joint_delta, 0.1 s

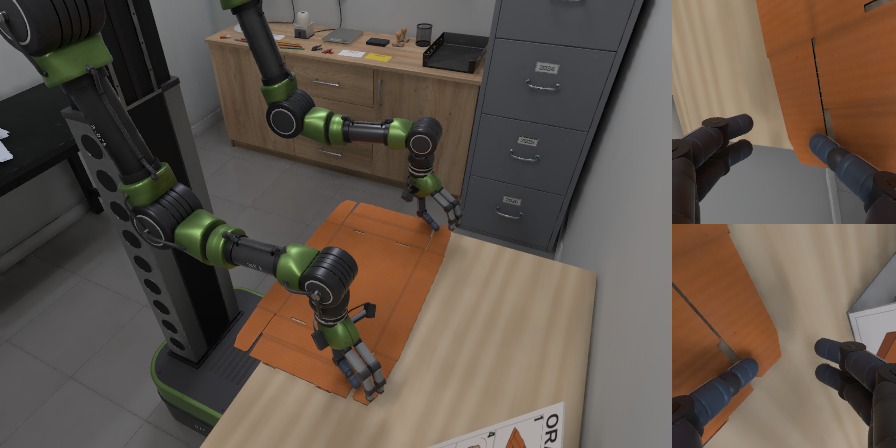R joints 0 11 84 1 -97 24, 607 -257 835, 56 -25 -79, 72 -33 62, 45, tips 0 -29 145, 12 33 147, -12 33 147. L joints 6 10 84 -1 -96 -26, 606 238 835, 59 -21 -78, -73 27 -62, 45, tips 0 29 145, 12 -33 147, -12 -33 147. Torso joints 682. Base. Camera 790 -667 1595, -37 67 -64, 89 45 -4

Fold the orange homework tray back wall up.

R500495500499500500515t500485502i500500500m500500500 L500496499500500499516t500516502i500500500m500500500 B500500500
